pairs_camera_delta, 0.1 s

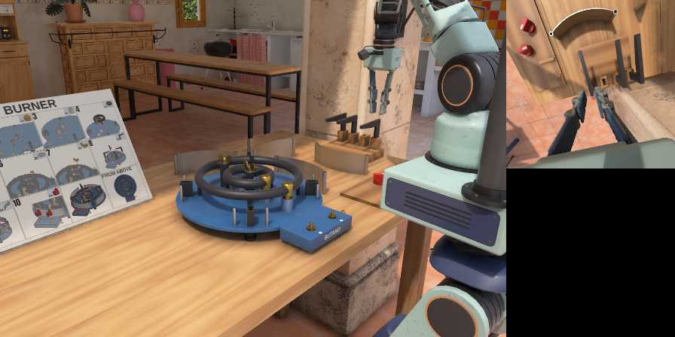R 393 -193 1398, 1 94 35, -72 -24 65, 22. Base. Camera 462, 0 -94 -34

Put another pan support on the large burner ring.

position x=+1 y=+8 z=+5 rotation rx=+0.3 ry=+0.4 rz=-0.4 | base forward=+0 left=+0 turn_left=+0.0
